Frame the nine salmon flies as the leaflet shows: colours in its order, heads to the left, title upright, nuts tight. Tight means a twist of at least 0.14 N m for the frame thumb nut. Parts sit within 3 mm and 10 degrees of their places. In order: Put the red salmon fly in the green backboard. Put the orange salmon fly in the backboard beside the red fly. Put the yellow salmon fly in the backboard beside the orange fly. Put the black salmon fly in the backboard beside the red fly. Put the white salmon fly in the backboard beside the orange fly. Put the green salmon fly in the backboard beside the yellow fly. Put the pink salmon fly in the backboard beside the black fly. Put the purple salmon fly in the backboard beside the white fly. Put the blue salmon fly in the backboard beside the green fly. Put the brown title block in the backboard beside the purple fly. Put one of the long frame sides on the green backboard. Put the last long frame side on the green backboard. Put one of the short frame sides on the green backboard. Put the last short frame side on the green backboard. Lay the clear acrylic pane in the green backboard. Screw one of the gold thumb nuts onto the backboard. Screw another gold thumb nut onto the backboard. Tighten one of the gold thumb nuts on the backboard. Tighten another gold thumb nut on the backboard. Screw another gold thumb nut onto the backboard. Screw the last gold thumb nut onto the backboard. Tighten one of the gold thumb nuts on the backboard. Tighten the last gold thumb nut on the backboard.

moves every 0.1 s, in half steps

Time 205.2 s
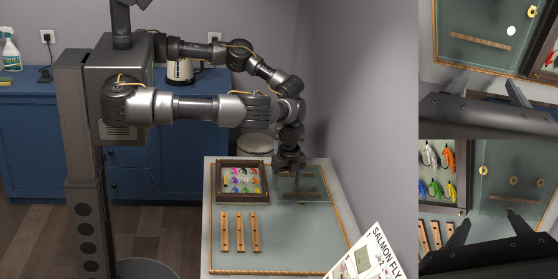C529 R573740597500600500595500530080e534646557 L581744661499600498400499499080e529649686

R564514452500554500500 L513520503
R552526462500542500500
R533532475500528500500
R521530482499518498500
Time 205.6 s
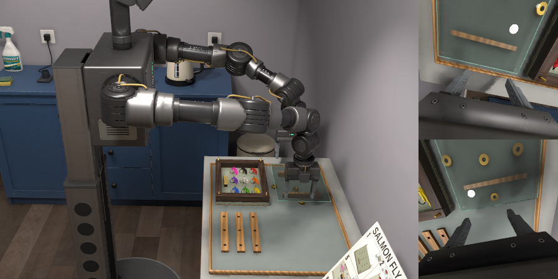C529 R582744591499600501600501505080e534652560 L582746661500600500400500499080e529652683

R509516492499508498500
R505506496
hold
L500500500
R498500501
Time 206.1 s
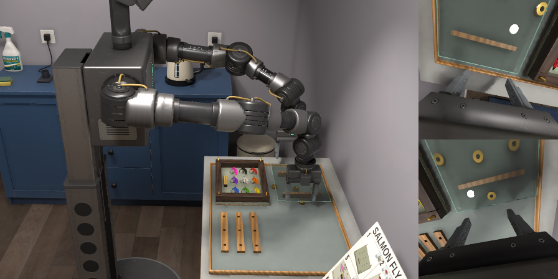C529 R583746590500600500600500502080e533654562 L582746661500600500400500499080e529652683

hold
hold
R503514503500502500500 L502514499
R502526506 L504528499
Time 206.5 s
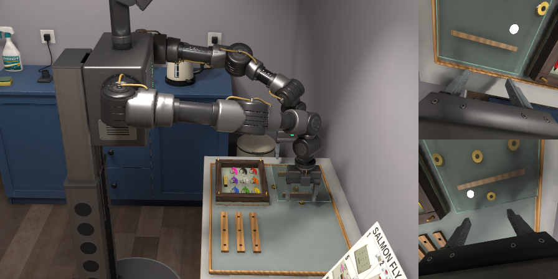C529 R583747590500600500600500501080e533654563 L582747661500600500400500499080e529652682

R502532509 L505534496
R502526506 L505526496
R502516509502500499500 L501516492500502500500
R499506511503500500500 L499506490
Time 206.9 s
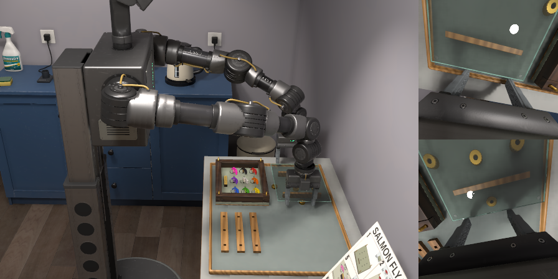C529 R584752592500600500600500501080e532659567 L583752660500600500400500499080e528657678

R500500513503498500500 L500500487497502500500
R499500514504498499500 L500498484496502501500
R499500517504498499500
R497498515 L499496483496502501500
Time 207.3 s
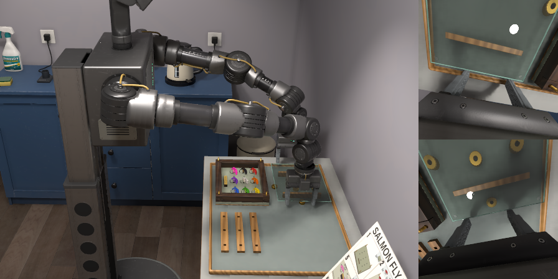C529 R584752592500600501600500501080e532659567 L583752660500600500400500500080e528658677

R497488515 L497488484
R499474517 L497474484
R499452517 L498454486
R497442515 L497442484
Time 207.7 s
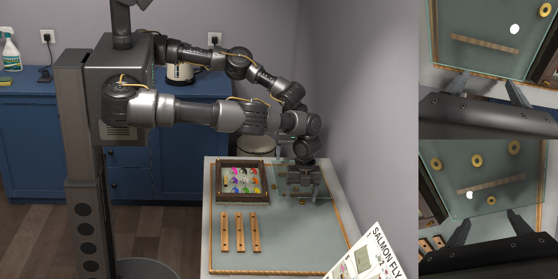C529 R584747592500600500600500501080e533656565 L583747660500600500400500500080e529654679

R494450515 L494450484
R489468515 L489468483
R479484515 L479486484
R467492517 L469494484
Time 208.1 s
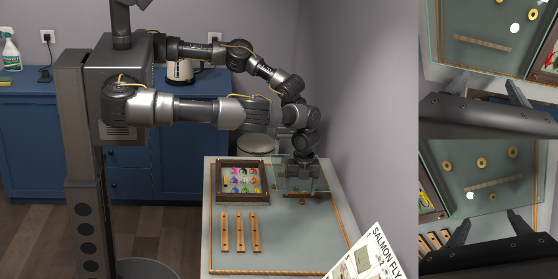C529 R582741592500600500600500501080e534651560 L581741659500600500400500500080e529649684

R452498517 L452496483e499480555
R440496516 L439494483e499476561
R428496516e498492439 L428494482
R419494516e498482444 L419496482
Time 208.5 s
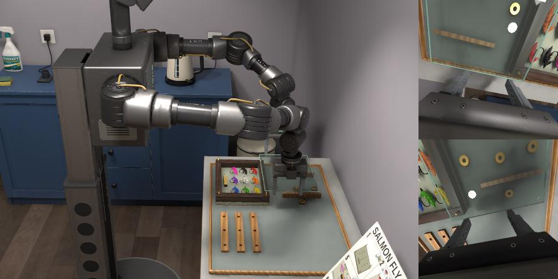C529 R570741591500600500600500501080e534650549 L569742659500600500400500500080e529645695

R415496517e494480450 L415496483
R415496517 L415494483
R413498515 L415496483
R413498515 L414496481
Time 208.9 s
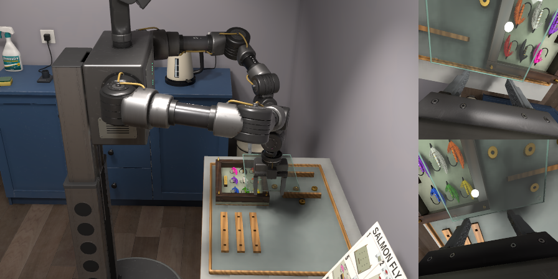C529 R553741591500600500600500501080e533648541 L553741659500600500400500500080e528644705

R416496515 L416496481
R418496517506496500500e495502475 L418496483
R420496517e499486490 L421498483
R428496516e500482497 L428496482
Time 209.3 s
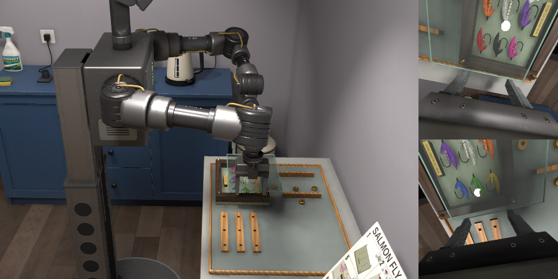C529 R538742591500600500600500501080e532648536 L537742659500600500400500500080e526645711

R440496516e500486497 L441496482
R453500516 L453498482
R466504515 L466502481
R480496517 L483498483
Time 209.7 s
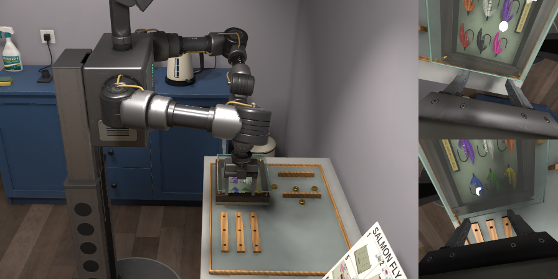C529 R530742591500600499600500501080e532647537 L529742659500600500400500500080e526646712

L491500484
R494496518 L494498484
hold
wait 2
R500500518 L499500483
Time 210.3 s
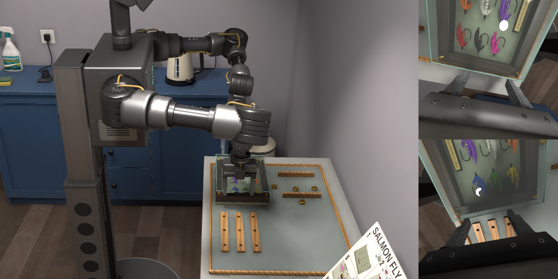C529 R529742591500600499600500501080e532647537 L528742659500600500400500500080e526646713

R498502520507496499500 L497502484494500500500
R497502518 L497502484
R499500517 L499500483
hold
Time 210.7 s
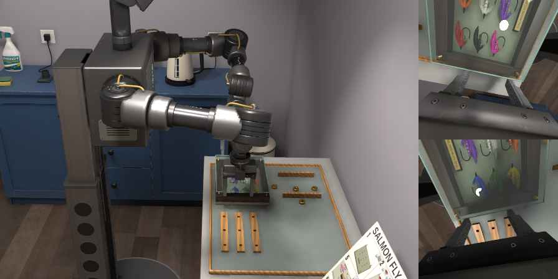C529 R529743591500600500600500502080e532648537 L528743659499600501400499499080e526647712

R500500518 L501500483
L501500486
R498500520
R497498518 L497498484
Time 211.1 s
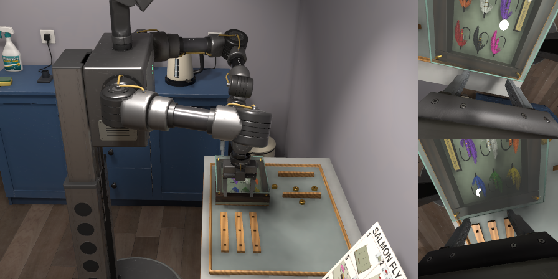C529 R529744591500600500600500502080e532649537 L528744659500600501400500499080e526648713

R496498517 L497498481
R497498515
R497500515 L500500482
R499500517
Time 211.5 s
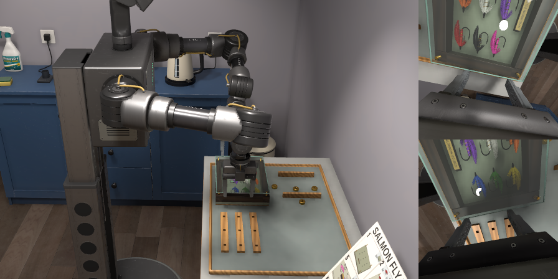C529 R529744591500600500600500502080e532649537 L528744659500600501400500499080e526648712

R500500518 L501500483
R500502518 L500502484
R497502518
R497500518 L499500483
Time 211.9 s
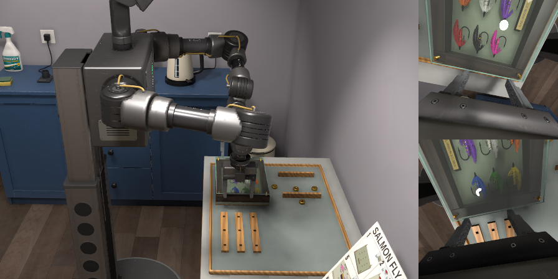C529 R529745591500600500600500502080e532650537 L528745659500600501400500499080e526649712

hold
hold
R499500517 L500502482
R499504517 L500506482492502499500
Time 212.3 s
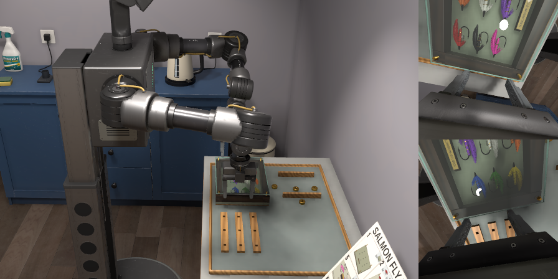C529 R529746591500600500600500502080e532650537 L528746659500600501400500499080e526649712

R499508517 L501508483
R500506518 L501506483
hold
R499502517 L500504484
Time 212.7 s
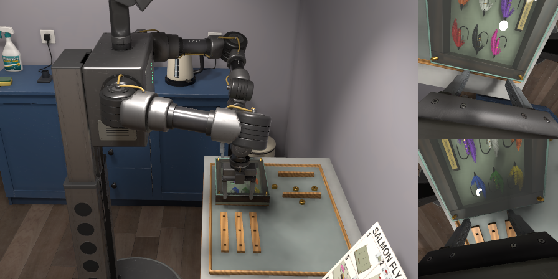C529 R529747591500600500600500502080e532651537 L528747659500600500400500499080e525650713

R499502511504498499500 L499504490494500500500
R500502506503500500500 L499504496497500500500
R499502498 L500502503500500500500
R499500493502502499500 L501502507502500499500
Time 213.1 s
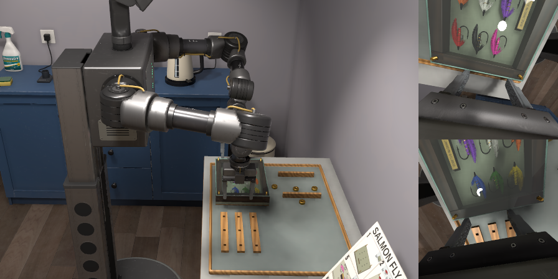C529 R529747591500600501600500502080e532651537 L528747659499600500400499499080e525650713

R499486493 L501494507
R500470494 L500486503
R500454500 L505474496499496498500e502476499
R500450500 L508472491500492500460
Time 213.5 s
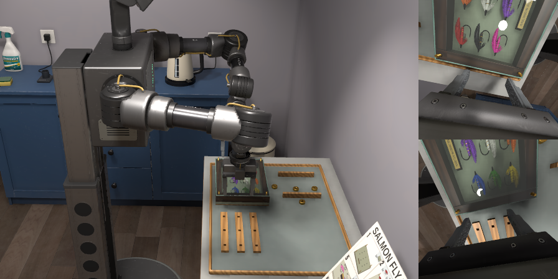C529 R529741590501600501600499501080e532648535 L528744660500600500400500498080e525648714

R500454500e501456502 L519478479500484500460e504484492
R499464498e501458504 L531488469500474500460e510494471
R500480500498500501500 L545498454500462500500
R500492500 L556500442500454500500
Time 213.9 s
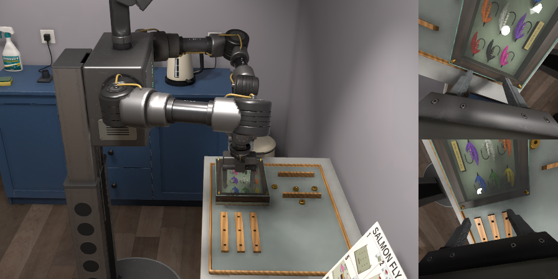C529 R529734590500600500600500501080e532640535 L535742653500600500402500478060e527646708

L566500429500446500467
L574500420500440500500
L575500419500436500500e512500399
L575500419502436499500e504496392
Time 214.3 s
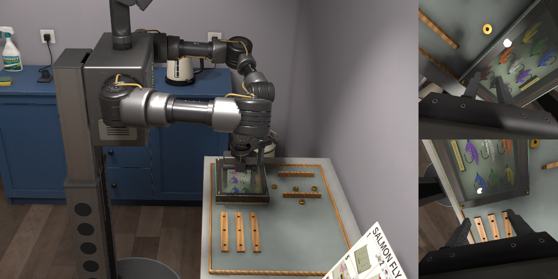C529 R529734590500600500600500501080e532640535 L547742640499600500416499446034e529648692

L573498425502440499500e499500393
L561502433499448498500e497512406
L552502446499456498500
L541508458500466497500
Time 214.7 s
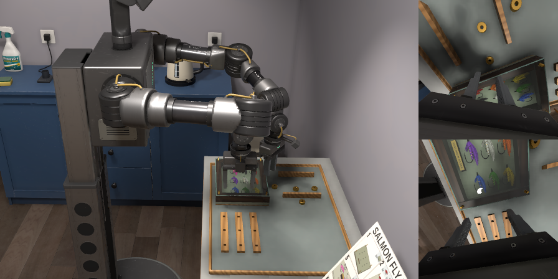C529 R529734590500600500600500501080e532640535 L560742626499600500441499419034e529649673

L528522474502478499500
L516536484500488500500
L508540494499494498500
L503532497
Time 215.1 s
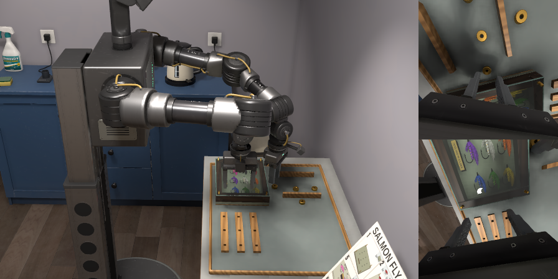C529 R529734590500600500600500501080e532640535 L564747622499600500451500413034e526655664

L500518500
hold
L500500500
hold
hold
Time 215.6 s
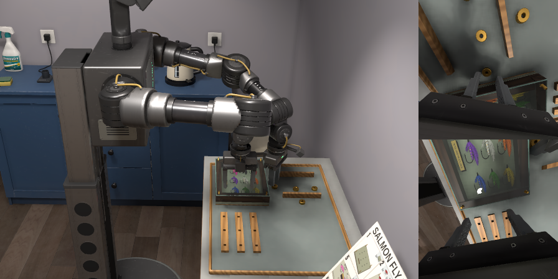C529 R529734590500600500600500501080e532640535 L564750622500600500451500413034e526656663

hold
L504514502
L508528504
L505536503
L504530502
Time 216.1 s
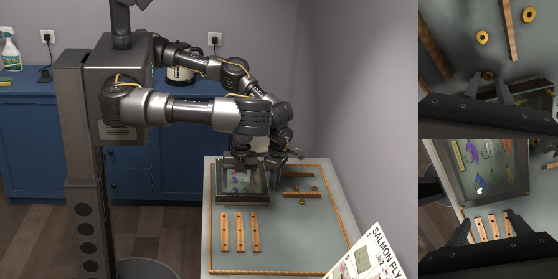C529 R529734590500600500600500501080e532640535 L565754623500600500451500413034e525660661

hold
L500506500
hold
L500500500500500500466
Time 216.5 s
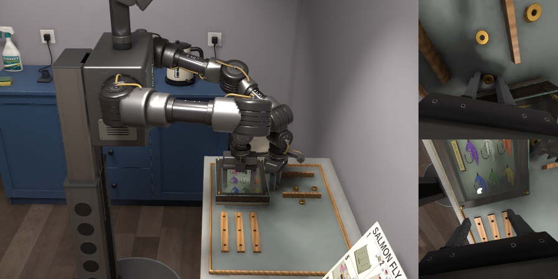C529 R529734590500600500600500501080e532640535 L565756623500600500451500413034e524661661

hold
hold
hold
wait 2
L500492500
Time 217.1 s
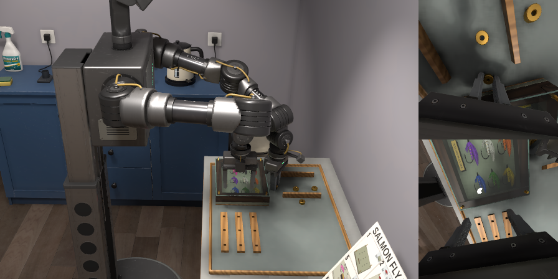C529 R529734590500600500600500501080e532640535 L565756623500600500451500413021e524661660

L500482500
L498460501
L497436503
L491418505
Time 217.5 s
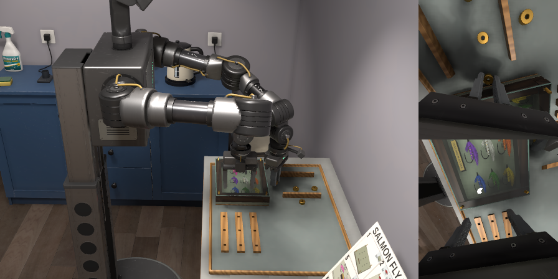C529 R529734590500600500600500501080e532640535 L565750623500600500451500413021e526657663

L481416511e518428543
L464432520501502502500e514430551
L449456530e509450563
Re501498502 L433478538501504502500e509466573
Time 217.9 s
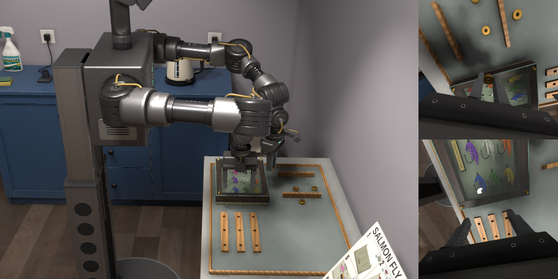C529 R529734590500600500600500501080e532640535 L559736626500600500450501413021e529644674

L418494548e507474580
L404498557498504501500e502478587
L398500559498504501500
L397500561500506503500
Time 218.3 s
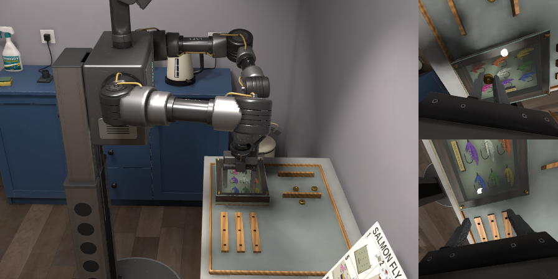C529 R529734590500600500600500501080e532639536 L545735635501600500448500414021e530640690

L395504559501506502500
L401500557501504502500e494500558
L407500552501504502500e493500545
L419500547e494500536
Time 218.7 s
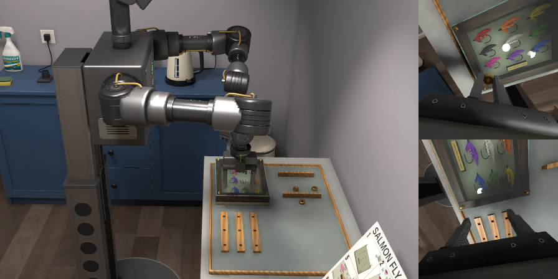C529 R529735590500600500600500501080e532640535 L523735647501600500445500416021e528641702

L434500537501504502500e496502527
L452500527e498500520
L469500519
L482500510
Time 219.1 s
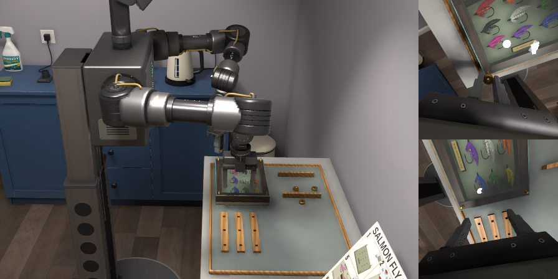C529 R529734590500600500600500501080e532640535 L512735653500600500444500417021e527641706

hold
hold
L500500500
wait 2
R506500500500496500500
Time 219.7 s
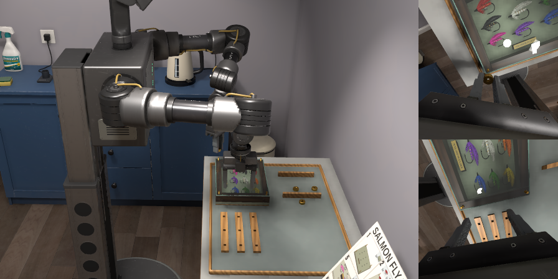C529 R529734590500600500600500501080e532640535 L512735654500600501444500417021e527641706

R517500501500490500500
R532500504500482500500
R549500506500474500460
R568500506500464500460
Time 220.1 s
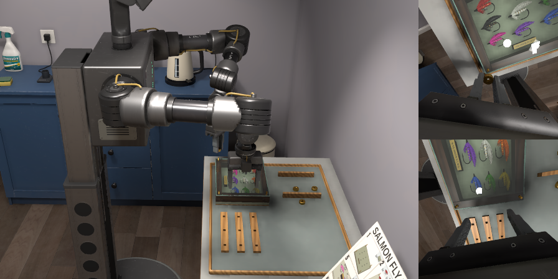C529 R535734591500600500599500512080e532639536 L512735654500600501444500417021e527641706

R585500507500454500460
R601500509502446499460
R611498511502440499473
R616498510500438497500e506484557
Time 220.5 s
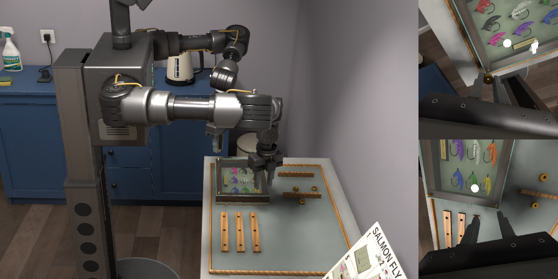C529 R553735592499600501589500545034e533638541 L512735654500600501444501417021e527641706

R616502510499438498500
R608516511499442498500
R597534510500446497500
R580556508500456497500
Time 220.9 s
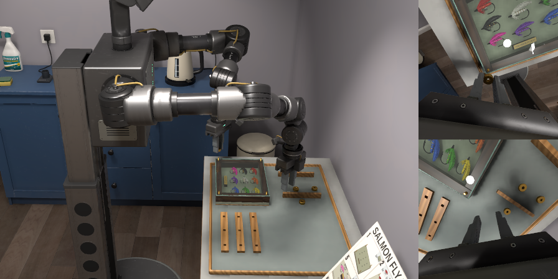C529 R572736594499600500568501573034e534640557 L512735654500600501444501417021e527641706

R564570504500464497500
R544564505499476498500e490578569
R528546502499484498500e487564550
R513524503e490538529
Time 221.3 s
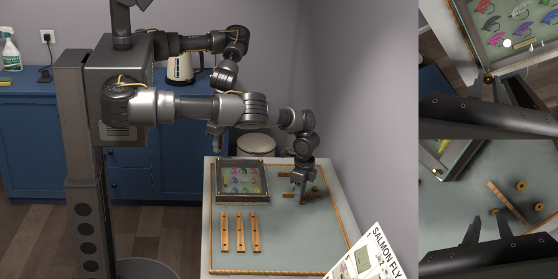C529 R584749596499600500550500587034e532653570 L512735654500600501444500417021e527641706

Re496512508
hold
hold
hold
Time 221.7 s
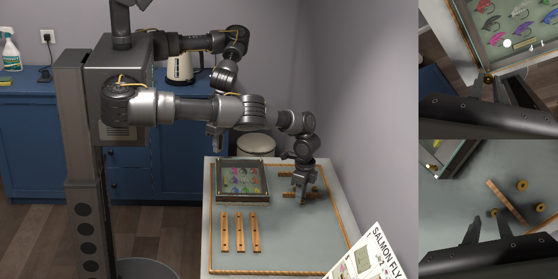C529 R585750595500600500549500587034e532655572 L512735654500600501444500417021e527641706

hold
R498500501500494500500
R498500501500488500500
R500500500500474500500
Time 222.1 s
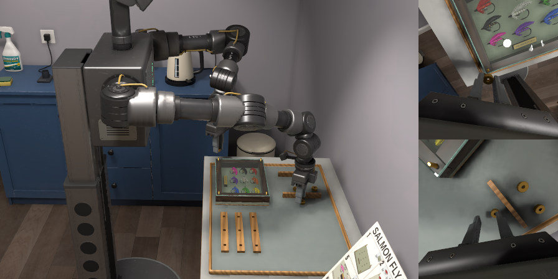C529 R585750596500600500546500589034e532654571 L512735654500600501444500417021e527641706

R501500502500462500500e498506507
R504500505500446500500
R504500507500432500500e496506514
R504500507500418500500e496506514
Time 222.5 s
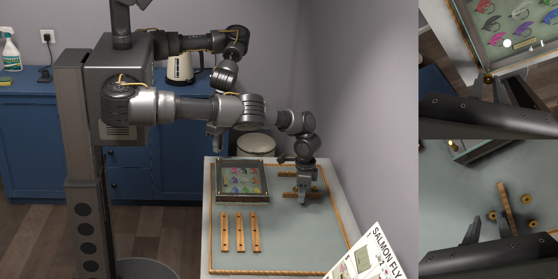C529 R585750597500600500507500600034e532655573 L512735654500600501444500417021e527641706

R504498507500408500500e497502513
R504500507500404500500e497500513
R505498506500404500500e496502514
R504500507500412500500e497500513
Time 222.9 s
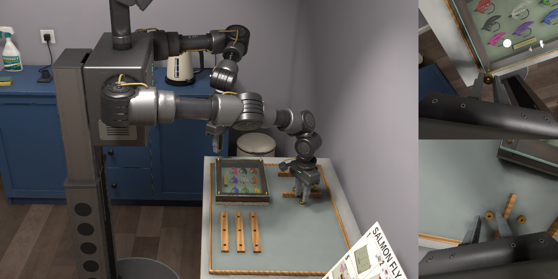C529 R586750598500600500452500588034e531655576 L512735654500600501444500417021e527641706

R505500506500422500500e493502511
R504500505500436500500e496500508
R503500503500450500500e498502507
R503500503500464500500e497502505
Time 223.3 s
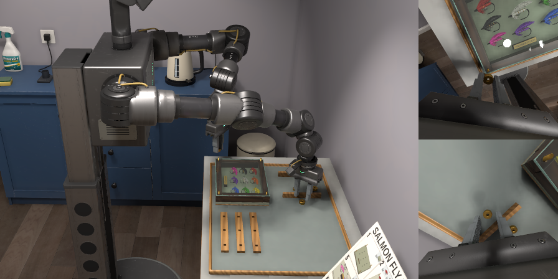C529 R587750599500600500418500558034e531656578 L512735654500600501444500417021e527641706

R501500504502478499500e500506503
R498500501500490500500
hold
R500500500500500500500
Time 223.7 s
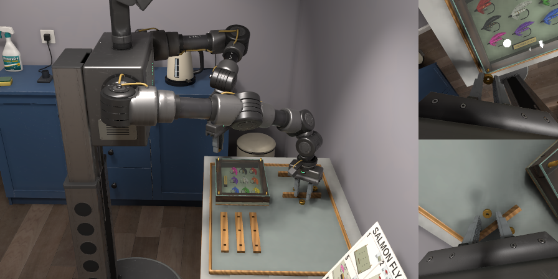C529 R587750599500600500413500549034e530657579 L512735654500600501444500417021e527641706

R500500500
hold
hold
hold
R502514499
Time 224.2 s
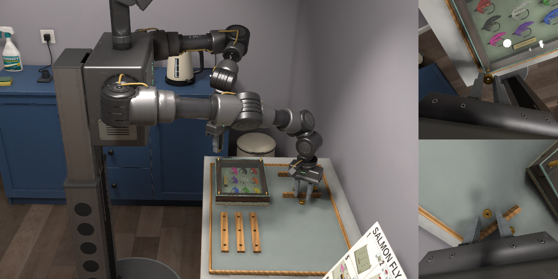C529 R587750599500600500413500549034e530656578 L512735654500600501444500417021e527641706

R503528497
R500536497
R502528499499500498466
R500518500
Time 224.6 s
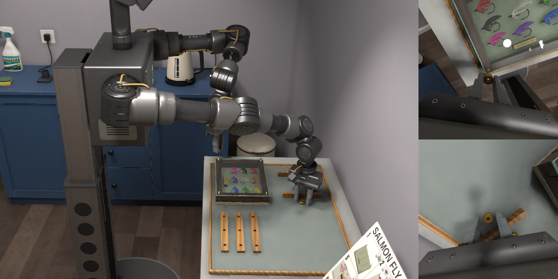C529 R587756599500600500413500549034e529662581 L512735654500600501444500417021e527641706

hold
hold
R500498500
R499490498
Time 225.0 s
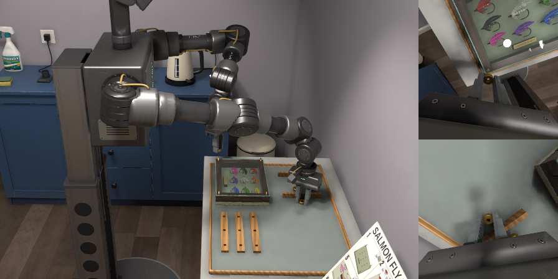C529 R587756599500600500413500549021e528663582 L512735654500600501444500417021e527641706

R496474498500496500500
R489448499500486500500
R480426498500472500500e523422444
R467414499501456502500
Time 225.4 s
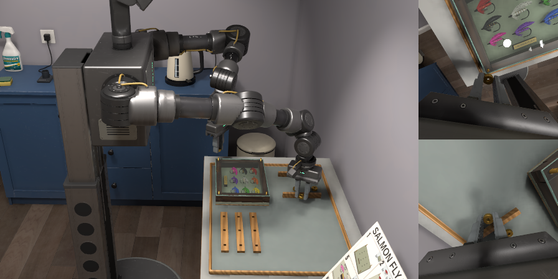C529 R586750599501600500410501544021e532653574 L512735654500600501444500417021e527641706

R455420499500440503500
R441442498500424503500
R429464497498410501500
R422484495500400503500e501458442
